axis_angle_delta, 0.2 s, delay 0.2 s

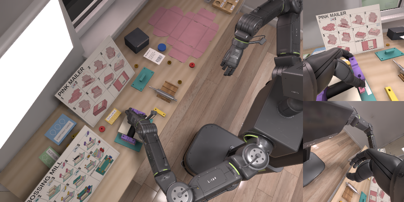R 303 -85 371, 0 -1 -100, -13 99 -1, 22, tips 13 22 105, 20 57 106, 5 57 105, -8 34 56, -18 33 50. L 583 230 134, 9 -51 -85, -99 -16 -1, 71, tips 13 3 105, 19 -81 105, 5 -81 105, -8 -36 47, -18 -36 43. Base. Camera 348 515 1178, 19 -34 -92, -85 -53 2

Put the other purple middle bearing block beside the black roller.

right position: 0.0 0.0 0.0; gripper: 2.2; thumb: 0.0 0.1 0.0; index: 0.0 -0.1 0.0; middle: 0.0 0.0 0.0; ring: 0.0 0.0 0.0; little: 0.0 0.0 0.0
left position: 0.0 0.0 -1.2; gripper: 5.6; thumb: -0.1 -2.1 0.1; index: 0.0 1.1 0.1; middle: 0.1 1.2 0.0; ring: 0.0 0.0 0.0; little: 0.0 0.0 0.0
base: 0.0 0.0 0.0
